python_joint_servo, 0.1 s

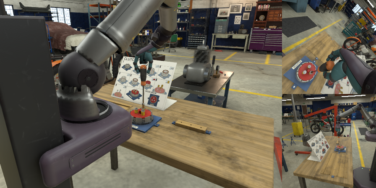R joints 22 45 46 83 8 62 -94, 529 172 265, 0 1 -100, -25 97 1, 37, tips 15 21 124, 24 73 126, 6 73 126, -10 40 66, -21 39 59. Torso joints 797. Base. Camera -222 -419 489, 73 59 -34, 63 -78 0
arm.servo_j([0.388, 0.786, 0.804, 1.454, 0.136, 1.083, -1.643])
arm.gripper.move(0.037)
arm.move_thumb(0.015, 0.021, 0.124)
arm.move_index(0.024, 0.073, 0.126)
arm.move_middle(0.006, 0.073, 0.126)
arm.move_ring(-0.010, 0.040, 0.066)
arm.move_little(-0.021, 0.039, 0.059)
torso.move(0.797)
base.move(0.000, 0.000, 0.000)

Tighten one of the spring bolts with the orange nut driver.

arm.servo_j([0.376, 0.805, 0.806, 1.426, 0.114, 1.132, -1.671])
